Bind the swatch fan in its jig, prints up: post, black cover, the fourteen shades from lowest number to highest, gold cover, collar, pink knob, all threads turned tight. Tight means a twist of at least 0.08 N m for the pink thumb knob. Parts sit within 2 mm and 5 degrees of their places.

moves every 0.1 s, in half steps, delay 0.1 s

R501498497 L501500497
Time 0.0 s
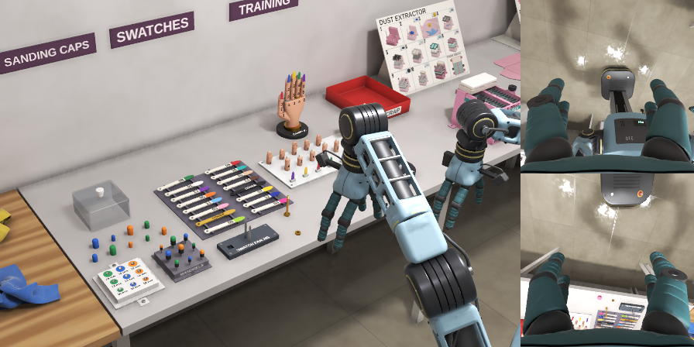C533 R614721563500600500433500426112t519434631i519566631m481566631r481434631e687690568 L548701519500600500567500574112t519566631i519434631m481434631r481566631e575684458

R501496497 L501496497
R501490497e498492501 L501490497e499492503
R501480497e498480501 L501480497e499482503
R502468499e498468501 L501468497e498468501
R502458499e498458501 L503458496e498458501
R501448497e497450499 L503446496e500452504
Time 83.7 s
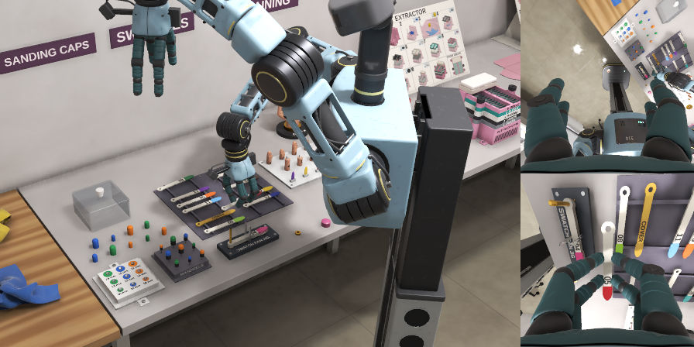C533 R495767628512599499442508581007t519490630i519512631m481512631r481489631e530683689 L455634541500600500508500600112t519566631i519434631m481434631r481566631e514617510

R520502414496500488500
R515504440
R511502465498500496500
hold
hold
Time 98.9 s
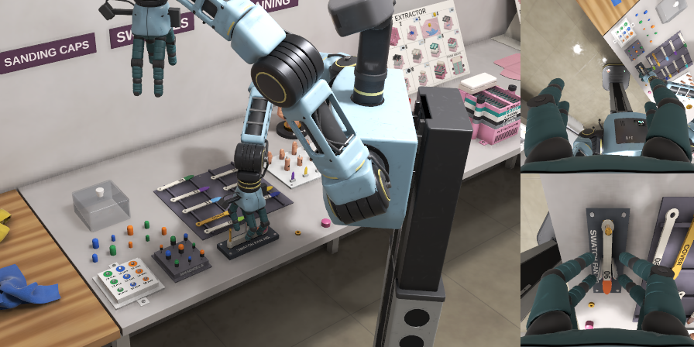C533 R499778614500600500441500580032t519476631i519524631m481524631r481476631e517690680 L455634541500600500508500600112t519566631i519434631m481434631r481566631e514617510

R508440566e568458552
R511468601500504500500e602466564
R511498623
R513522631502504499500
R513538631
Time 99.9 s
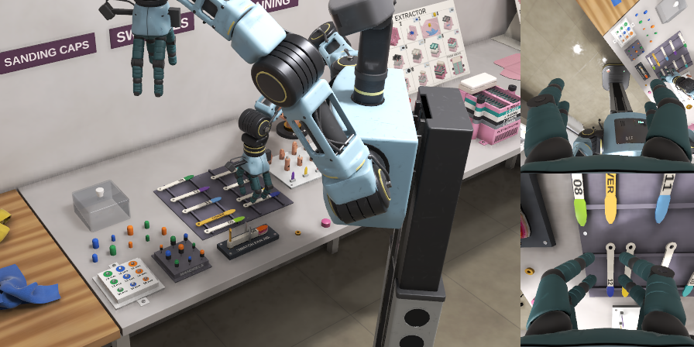C533 R503778656500600500442500582032t519476631i519524631m481524631r481476631e552682695 L455634541500600500508500600112t519566631i519434631m481434631r481566631e514617510

R508522562
R505512538
hold
hold
hold
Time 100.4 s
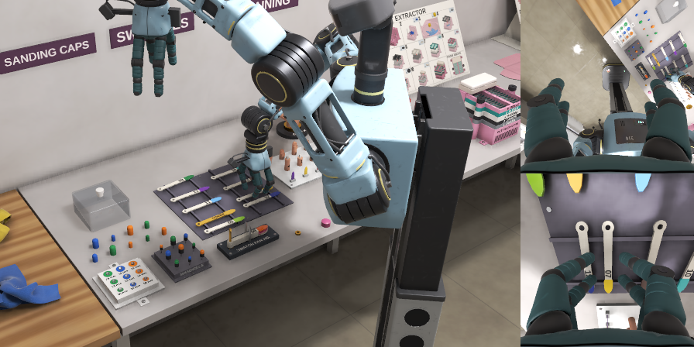C533 R504782667500600500442500582032t519476631i519524631m481524631r481476631e558681695 L455634541500600500508500600112t519566631i519434631m481434631r481566631e514617509

R502500499
hold
Rt500505500i500495500m500495500r500505500
R502506499
R503514501t500505500i500495500r500505500
R503520501t500505500i500495500m500495500r500505500
R502520499t500505500i500495500m500495500r500505500
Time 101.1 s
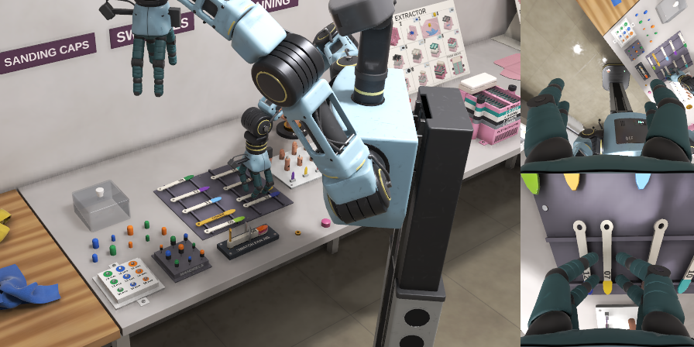C533 R504784667500600501442500582022t519481631i519519631m481519631r481481631e557681695 L455634541500600500508500600112t519566631i519434631m481434631r481566631e514617510

R501514497t500505500i500495500m500495500r500505500
Rt500505500i500495500m500495500r500505500
Rt500505500i500495500m500495500r500505500
R502500499t500505500i500495500m500495500r500505500
Rt500501500i500498500m500499500r500501500
R502498499t500504498i500492497m500493497r500507497
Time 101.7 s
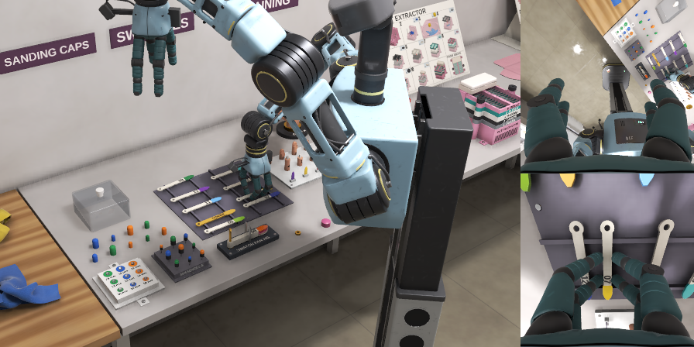C533 R504786667500600501442500582009t519488632i519513632m481513632r481488632e555682695 L455634541500600500508500600112t519566631i519434631m481434631r481566631e514617509

Rt500508496i500486494m500487494r500513494
R501496497t500511494i500483491m500484492r500516492
R502484495t500510495
R501468488i500484492m500485493
R498452467
R497444438
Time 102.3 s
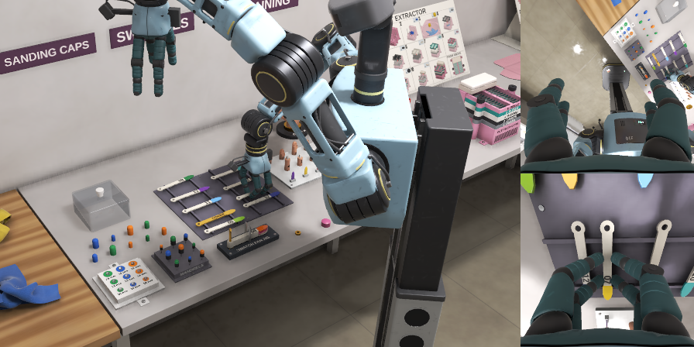C533 R504785667500600501442500582007t519489630i519512631m481512631r481489631e556682695 L455634541500600500508500600112t519566631i519434631m481434631r481566631e514617509

R493442406499500498500
R491444380499500494500
R488446366498500488500
R487448360496498484500
R487454357496498480500e366508460
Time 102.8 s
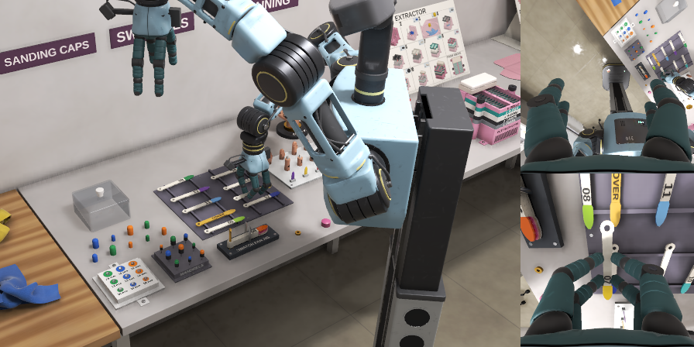C533 R502773649503600500442501582007t519489630i519512631m481512631r481489631e549682695 L455634541500600500508500600112t519566631i519434631m481434631r481566631e514617510

R487466357495500478500e361510447
R490482370496500480500e371512440
R491494385498500483500e389516437
R493500411496500488500e419514446
R496502437
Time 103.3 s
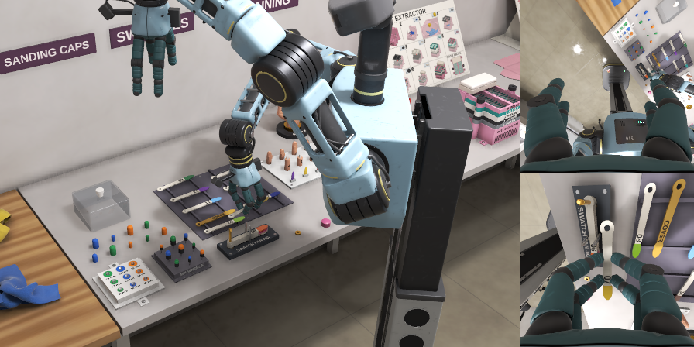C533 R499767622517599498443511581007t519489630i519512631m481512631r481489631e523684685 L455634541500600500508500600112t519566631i519434631m481434631r481566631e514617510

R499502464
hold
R503500494500500500500
hold
hold
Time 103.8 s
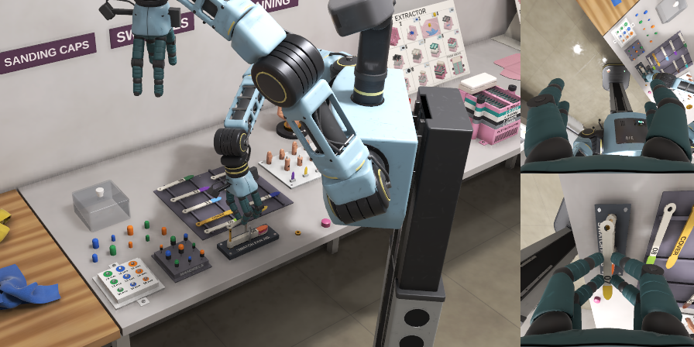C533 R498767614519598497443514581007t519489630i519512631m481512631r481489631e516686680 L455634541500600500508500600112t519566631i519434631m481434631r481566631e514617509

hold
R503502501
R503506501
R504508503
R503508501
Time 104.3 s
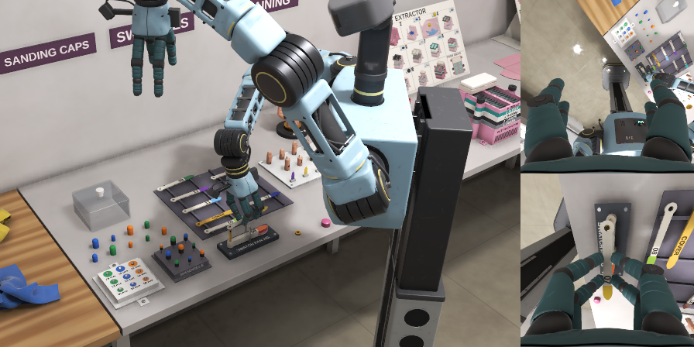C533 R498768614520598497443513581007t519489630i519512631m481512631r481489631e516686680 L455634541500600500508500600112t519566631i519434631m481434631r481566631e514617509

R504506500
R504504498
hold
R502502499
hold
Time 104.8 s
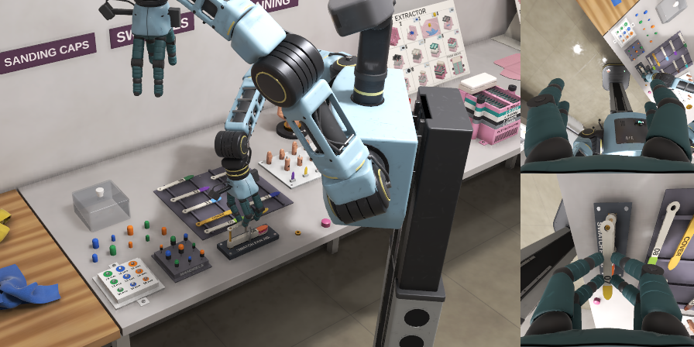C533 R499769614520598497443514581007t519489630i519512631m481512631r481489631e516686680 L455634541500600500508500600112t519566631i519434631m481434631r481566631e514617509

R502500499
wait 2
R499502498500504500500
R498506496502508499500
R498510496502508499500
R499516498501506502500
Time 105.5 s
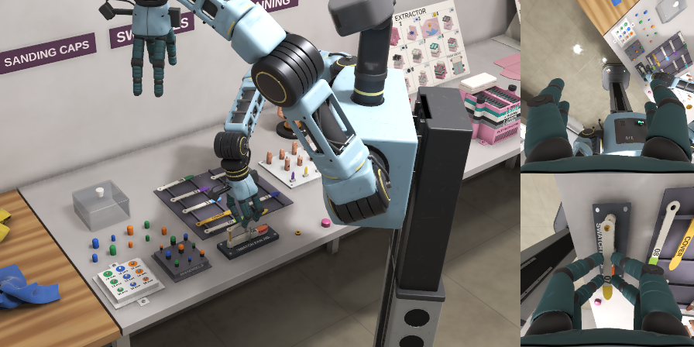C533 R498770614520598497445514582007t519489630i519512631m481512631r481489631e516687680 L455634541500600500508500600112t519566631i519434631m481434631r481566631e514617509

R504530498502500512500
R509542500503496523500
R512548501504492529500
R509546500503494532500
R508532498501496524500
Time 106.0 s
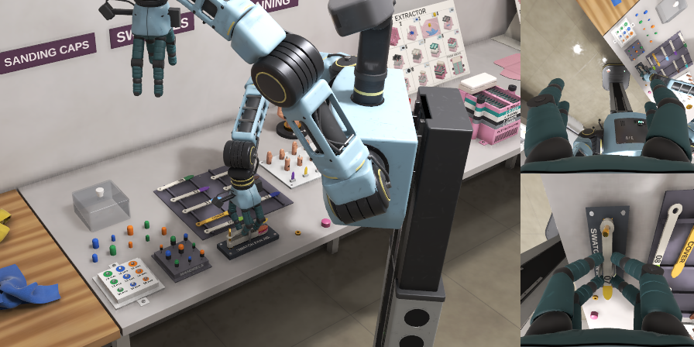C533 R499777614508600500443505582007t519489630i519512631m481512631r481489631e516690679 L455634541500600500508500600112t519566631i519434631m481434631r481566631e514617509

hold
hold
R502500499
Rt500509497
hold
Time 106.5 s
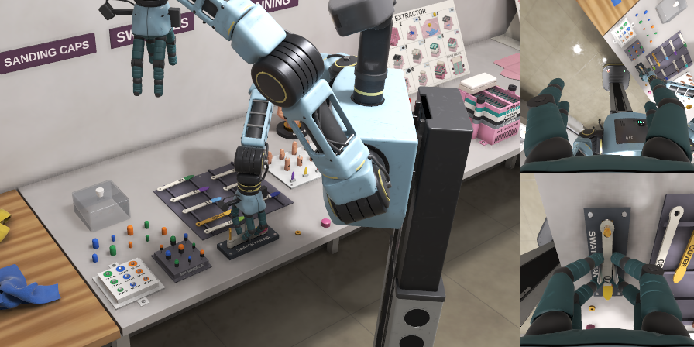C533 R499780614500600500442500582007t519489630i519512631m481512631r481489631e517692680 L455634541500600500508500600112t519566631i519434631m481434631r481566631e514617510

Rt500504499i500492497m500492497r500508497
Rt500500499i500501500m500501500r500501500
Rt500498500i500502500m500502500r500498500
Rt500496500i500504500m500504500r500496500
Rt500489500i500510500m500510500r500489500
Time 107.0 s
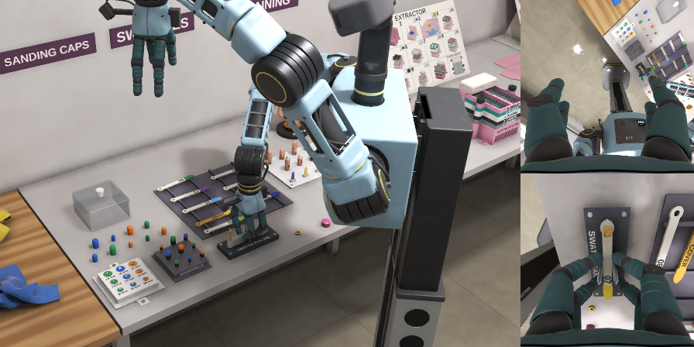C533 R499780614500600500442500582011t519487630i519514631m481514631r481487631e517692680 L455634541500600500508500600112t519566631i519434631m481434631r481566631e514617510

Ri500510500m500510500r500489500
Rt500493500
Rr500496500
hold
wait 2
R502498499
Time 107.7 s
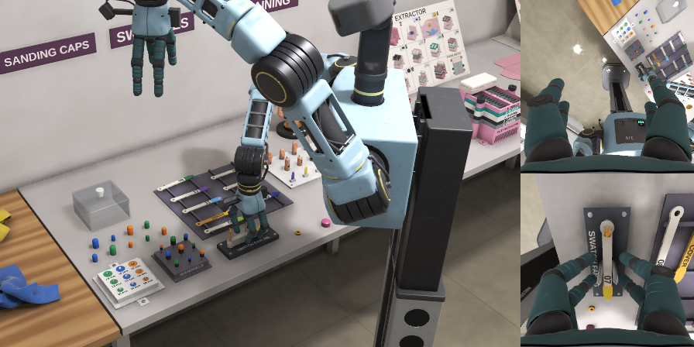C533 R499780614500600500442500582031t519477631i519524631m481524631r481476631e517692680 L455634541500600500508500600112t519566631i519434631m481434631r481566631e514617510

R502492499
R502480499
R500462500
R499440503
R483434516501502502500
R460444539502506499500
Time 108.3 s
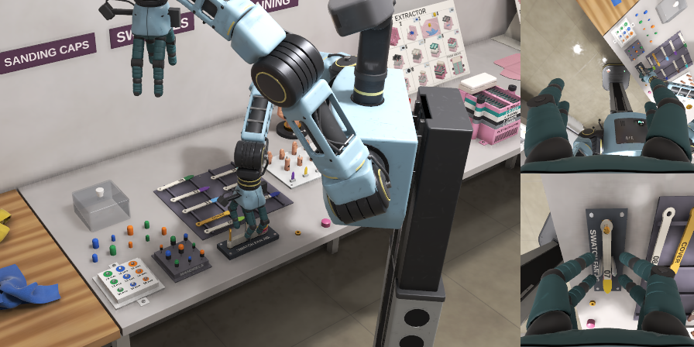C533 R499775614500600500442500582031t519477631i519524631m481524631r481476631e518689681 L455634541500600500508500600112t519566631i519434631m481434631r481566631e514617510

R439476560502508499500
R432520568
R439550560500504500500
R453566548e494514494
R466560534e491514491
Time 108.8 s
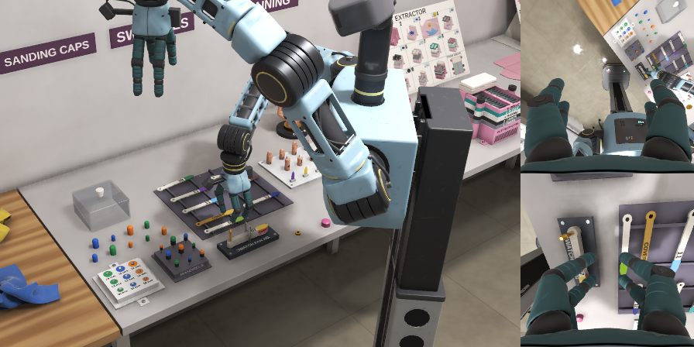C533 R488773624501600500445500584031t519477631i519524631m481524631r481476631e522686685 L455634541500600500508500600112t519566631i519434631m481434631r481566631e514617510

R478548523e491514491
R489530513e495510496
R495516507e495506496
hold
hold
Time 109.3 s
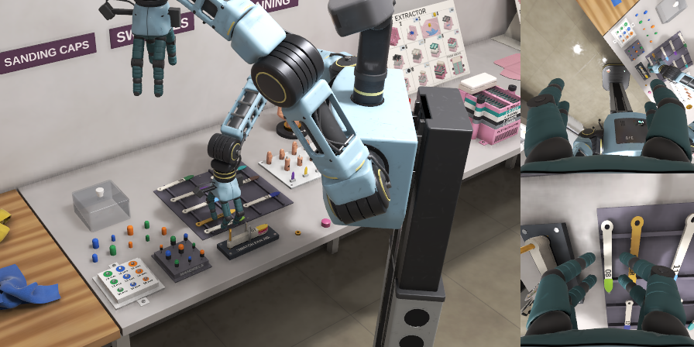C533 R483782629501600500446500584031t519477631i519524631m481524631r481476631e521688683 L455634541500600500508500600112t519566631i519434631m481434631r481566631e514617510

hold
hold
R502506499501498502500t500504500i500495500m500495500r500505500
R501514502
R501520502500498500500i500495500r500505500
R502520499500498500500t500504500i500495500m500495500r500505500
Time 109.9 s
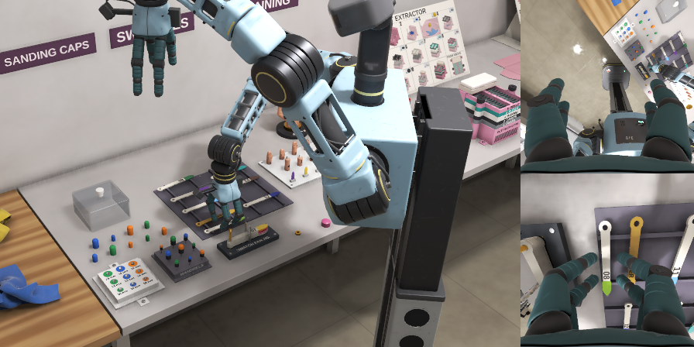C533 R483784630500600501445499583024t519480631i519520631m481521631r481480631e521689683 L455634541500600500508500600112t519566631i519434631m481434631r481566631e514617510

R502514499i500495500m500496500r500505500
R502508499t500504500i500495500m500496500r500505500
Rt500504500i500495500m500496500r500505500
Rt500504500i500495500m500496500r500505500
Rt500504500i500495500m500496500r500505500
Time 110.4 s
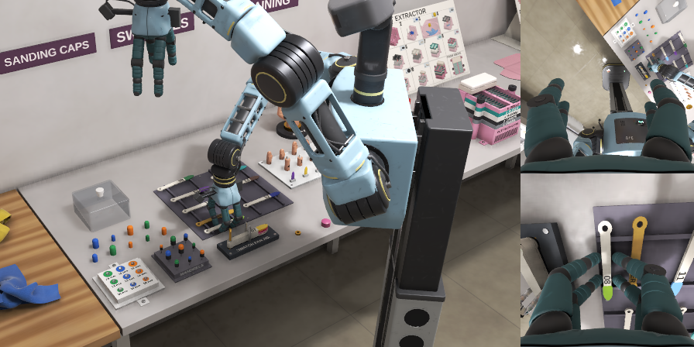C533 R483786630500600501444500583014t519485631i519514631m481516631r481486631e520690682 L455634541500600500508500600112t519566631i519434631m481434631r481566631e514617510

Rt500504500i500495500m500495500r500505500
Rt500502499i500496498m500496498r500504498
R502498499t500505497i500490495m500490495r500510495
Rt500509496i500484492m500484493r500516492
R502494499t500509496m500485493
R502482499
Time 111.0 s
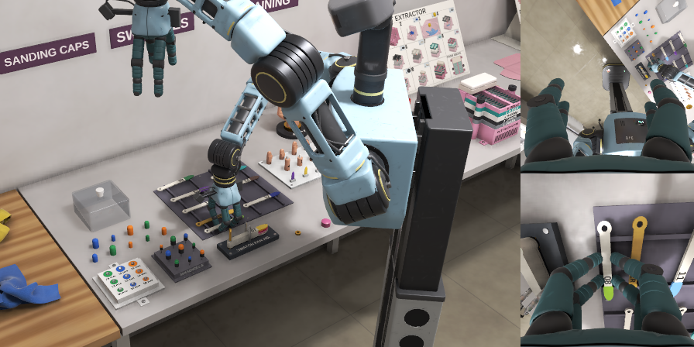C533 R483786630500600500444500583007t519487630i519511630m481512630r481489631e520690682 L455634541500600500508500600112t519566631i519434631m481434631r481566631e514617510

R501466497
R504438495500500496500m500486494
R511416487499498489500
R533408464497498481500
R556418439497496477500
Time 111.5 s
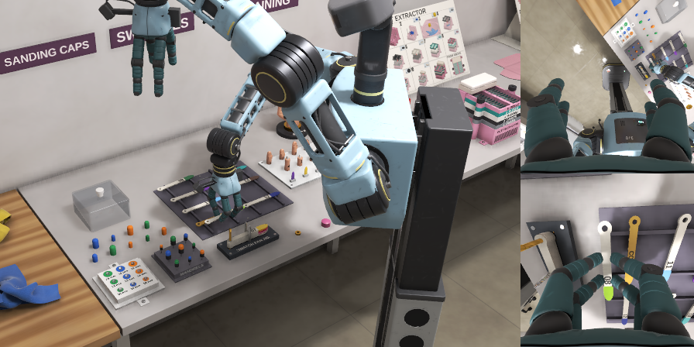C533 R484776629503600500444502583007t519488630i519511630m481512630r481489631e522687684 L455634541500600500508500600112t519566631i519434631m481434631r481566631e514617510

R569444425495496473500
R569472425496496475500e463500472
R558492439497498481500
R545500456498498488500
R527502474
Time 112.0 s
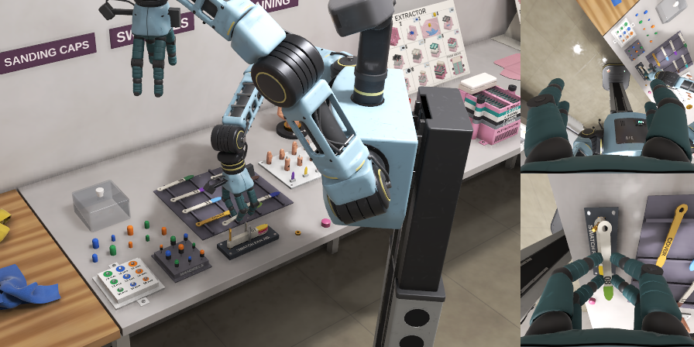C533 R496767616518598498443512581007t519488630i519511630m481512630r481489631e518685681 L455634541500600500508500600112t519566631i519434631m481434631r481566631e514617510

hold
hold
hold
hold
R502502499502504499500
R503506501502508499500
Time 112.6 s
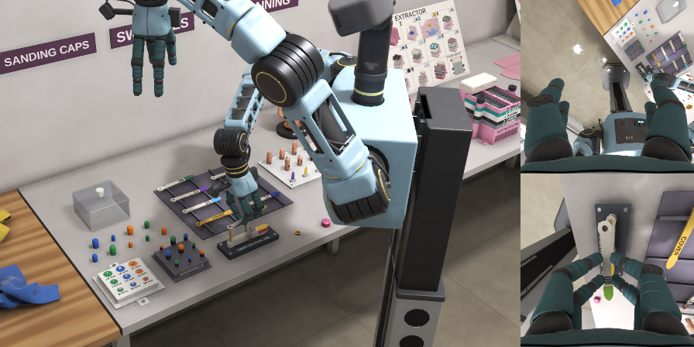C533 R498767614520598497443514581007t519488630i519511630m481512630r481489631e516685680 L455634541500600500508500600112t519566631i519434631m481434631r481566631e514617510

R503508501503508501500
R503508501
hold
R504504498
hold
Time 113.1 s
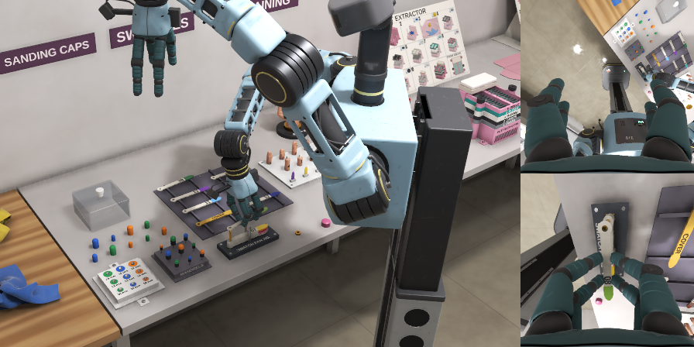C533 R498769614519598497446513583007t519488630i519511630m481512630r481489631e516686680 L455634541500600500508500600112t519566631i519434631m481434631r481566631e514617509

hold
R502500499
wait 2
R499504498500504500500
R498508496502508499500
R498512496502508499500
R501516497501506502500
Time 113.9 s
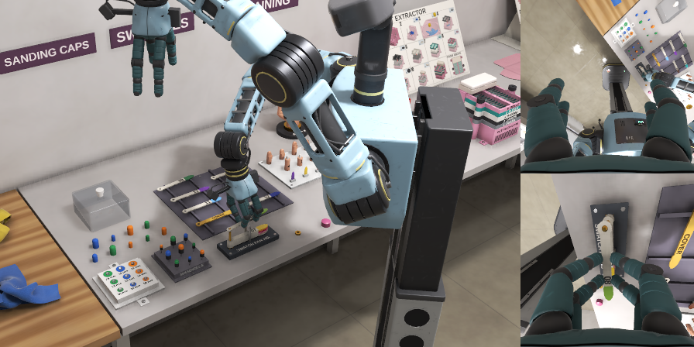C533 R498770614520598497448513584007t519488630i519511630m481512630r481489631e516686680 L455634541500600500508500600112t519566631i519434631m481434631r481566631e514617509

R504526500502500512500
R507538501503496523500
R509544500504494529500
R511542499503494532500
R508528498501496524500
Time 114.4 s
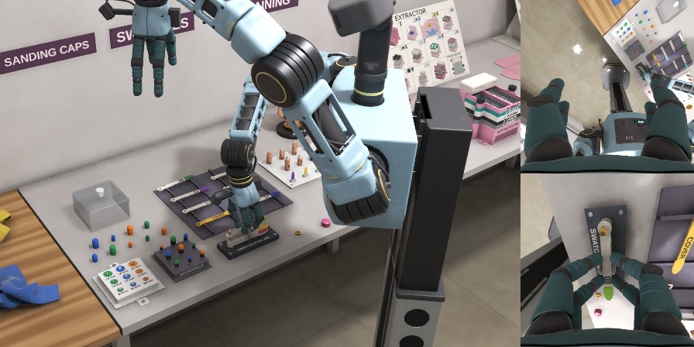C533 R498776614510599499447506585007t519488630i519511630m481512630r481489631e516689679 L455634541500600500508500600112t519566631i519434631m481434631r481566631e514617510

hold
hold
hold
hold
hold
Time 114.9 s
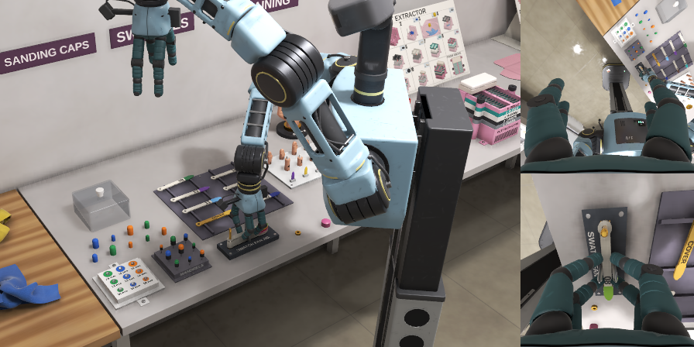C533 R499780614500600500446500584007t519488630i519511630m481512630r481489631e517691680 L455634541500600500508500600112t519566631i519434631m481434631r481566631e514617510

Rt500504498i500493497m500493497r500508496
Rt500499500i500499500m500499500r500499500
Rt500498500i500502500m500502500r500498500
Rt500496500i500504500m500504500r500496500
Rt500490500i500512500m500510500r500488500
Rt500490501i500512500m500510500
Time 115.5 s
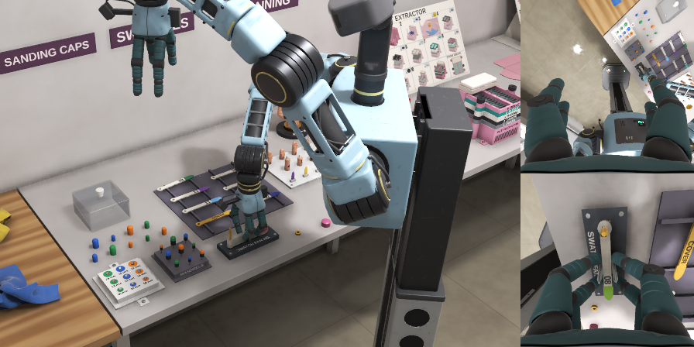C533 R499780614500600500446500584012t519485630i519513631m481514631r481487631e517691680 L455634541500600500508500600112t519566631i519434631m481434631r481566631e514617510

Rt500494501i500509500m500507500r500492500
Ri500504500
Ri500501500
hold
R502490499
R502476499
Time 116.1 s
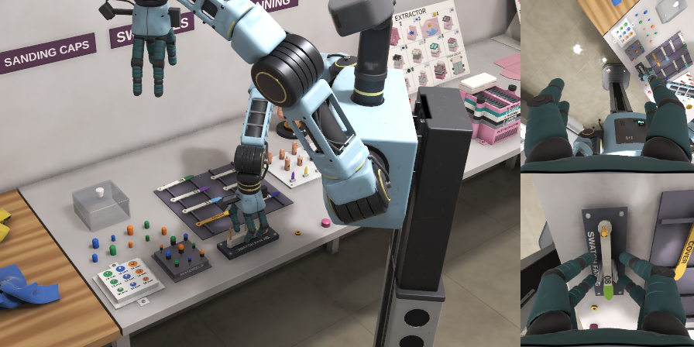C533 R499780614500600500446500584032t519476631i519524631m481524631r481476631e517691680 L455634541500600500508500600112t519566631i519434631m481434631r481566631e514617510

R497456504
R490434512
R473432535500496500500
R446450565500490500500
R425480590502484499500e539468531
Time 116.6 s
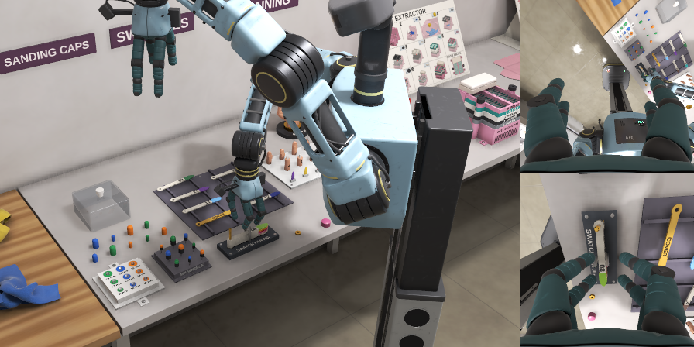C533 R497771616500600500445500584032t519476631i519524631m481524631r481476631e520687683 L455634541500600500508500600112t519566631i519434631m481434631r481566631e514617510

R413504605502482499500e529476521
R409518610501484502500
R407524611501490502500
R410526611501494502500
R410528611
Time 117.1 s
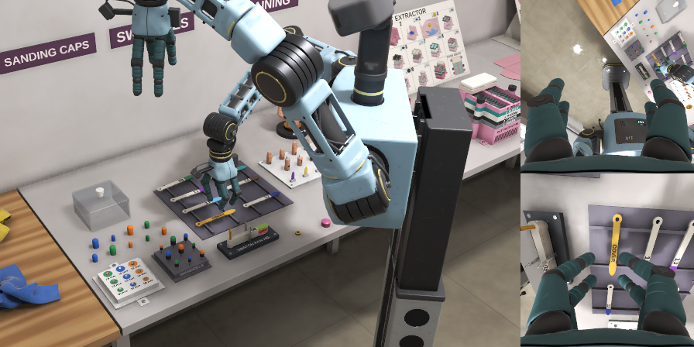C533 R478771638500600500437500577032t519476631i519524631m481524631r481476631e526682687 L455634541500600500508500600112t519566631i519434631m481434631r481566631e514617510

R410528611
R409528610
R409530610
R409528610
R416528601
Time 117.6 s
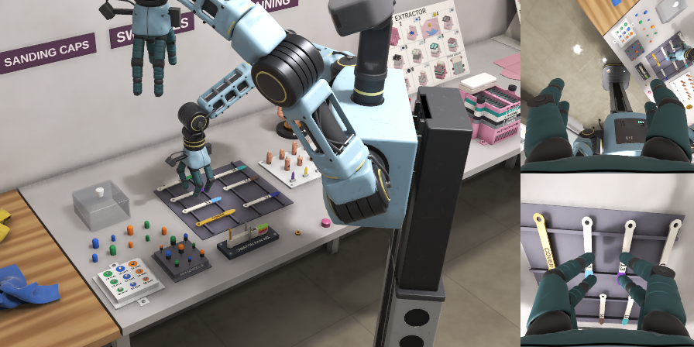C533 R460777661501600500436501577032t519476631i519524631m481524631r481476631e523684685 L455634541500600500508500600112t519566631i519434631m481434631r481566631e514617509

R425524590
R441518572
R457514552
R474508532
R485504515
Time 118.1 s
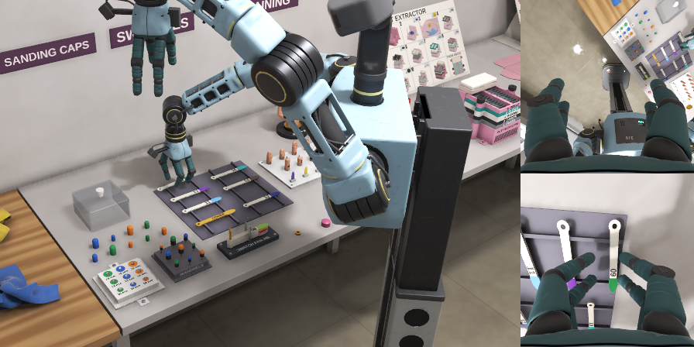C533 R446782678500600500436501577032t519476631i519524631m481524631r481476631e515690678 L455634541500600500508500600112t519566631i519434631m481434631r481566631e514617509

hold
R500500500
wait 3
R503498496
R504496495
hold
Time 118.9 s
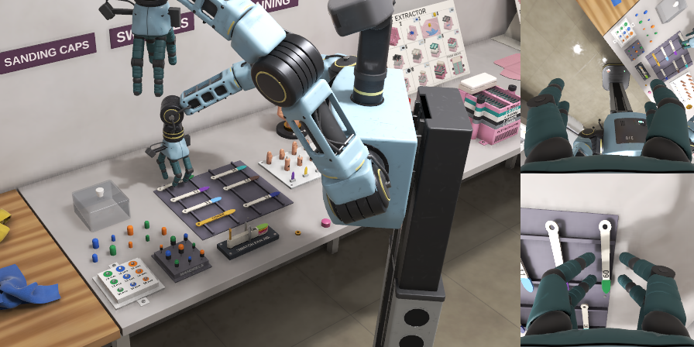C533 R445782680500600500436500577032t519476631i519524631m481524631r481476631e513691676 L455634541500600500508500600112t519566631i519434631m481434631r481566631e514617509

hold
hold
hold
R504506495t500505500i500495500m500496500r500505500
R505514493
R503518494t500505500
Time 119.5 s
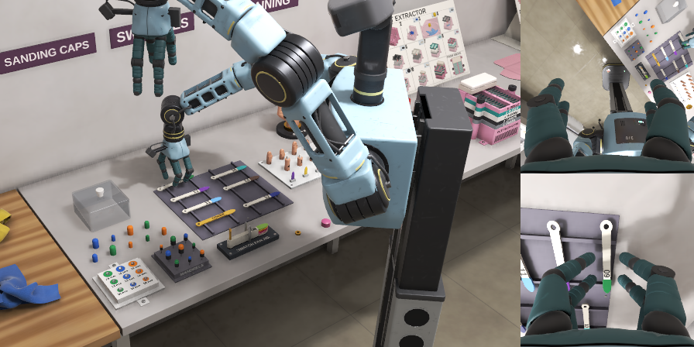C533 R445782679500600500436500577030t519477631i519523631m481523631r481477631e513691676 L455634541500600500508500600112t519566631i519434631m481434631r481566631e514617509

R503518496t500505500i500496500m500496500r500505500
R503512496t500505500i500496500m500496500r500505500
R504508498t500505500i500496500m500496500r500505500
Rt500505500i500496500m500496500r500505500
Rt500505500i500496500m500496500r500505500
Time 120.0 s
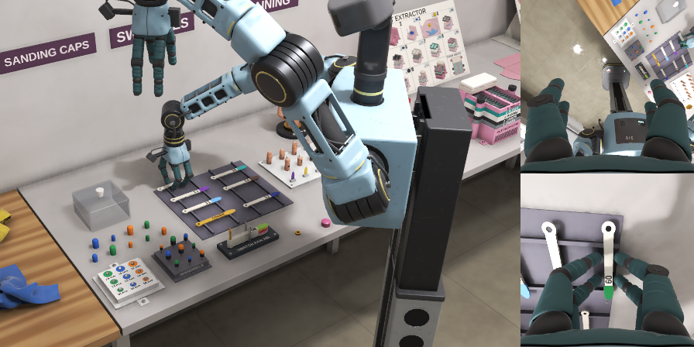C533 R445786679500600500436500577015t519486631i519517631m481517631r481484631e513693675 L455634541500600500508500600112t519566631i519434631m481434631r481566631e514617509

Rt500505500i500496500m500496500r500505500
R502496499t500500499i500501500m500496500r500505500
Rt500502499i500497499m500498499r500502499
Rt500506497i500490496m500492497r500508496
Rt500510496i500484493m500487494r500513493
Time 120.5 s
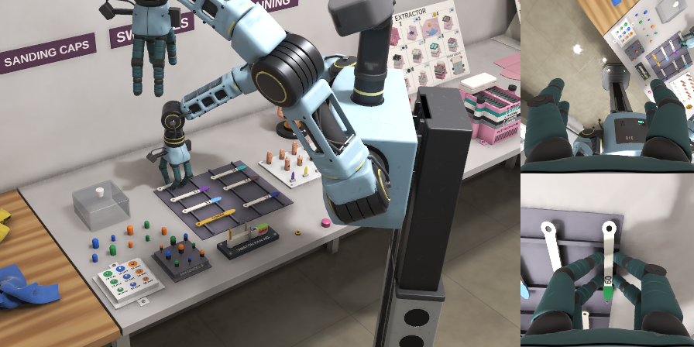C533 R445786679500600500436500577010t519489631i519515631m481514631r481489632e513693675 L455634541500600500508500600112t519566631i519434631m481434631r481566631e514617509

R503494496t500511496i500483493m500485493r500515493
R504484495t500510496m500485493
R509470491
R522458477
R536454456500502500500e527458533
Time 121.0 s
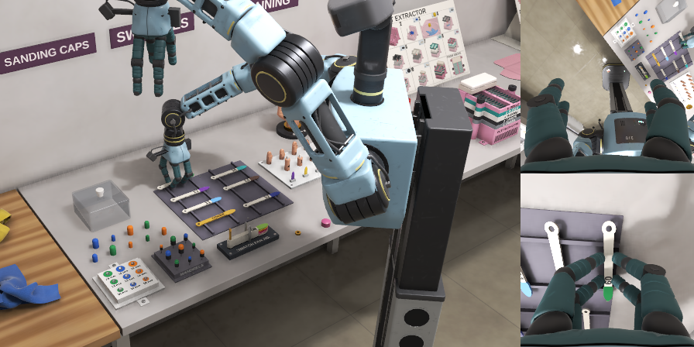C533 R446784679500600500436500577007t519490630i519513631m481513630r481490630e513692676 L455634541500600500508500600112t519566631i519434631m481434631r481566631e514617509

R557456433
R574464413
R586470398499504498500
R590472393
R591472390499504498500
